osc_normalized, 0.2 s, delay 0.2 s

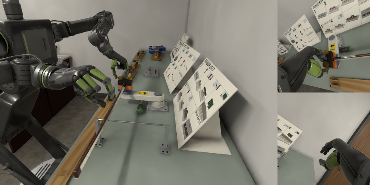R 539 -363 270, 72 -8 -69, 68 -9 72, 20, tips 15 29 124, 23 64 125, 7 65 125, -10 40 66, -22 39 59. L 462 98 170, 0 -1 -100, -91 -42 1, 27, tips 15 -26 124, 24 -68 125, 7 -68 125, -10 -40 66, -22 -39 60. Base. Camera 673 -737 470, -12 90 -42, 99 14 1

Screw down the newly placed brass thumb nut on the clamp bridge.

[0.001, -0.002, -0.001, 0.000, 0.000, 0.000, 0.58, 0.000, 0.000, 0.000, 0.000, 0.000, 0.000, 0.000, 0.000, 0.000, 0.000, 0.000, 0.000, 0.000, 0.000, 0.000, 0.006, -0.003, 0.003, 0.009, -0.006, 0.316, 0.62, 0.000, 0.000, 0.000, -0.006, -0.010, 0.001, 0.000, -0.006, 0.002, 0.000, 0.000, 0.000, 0.000, 0.000, 0.000, 0.000, 0.000, 0.000]
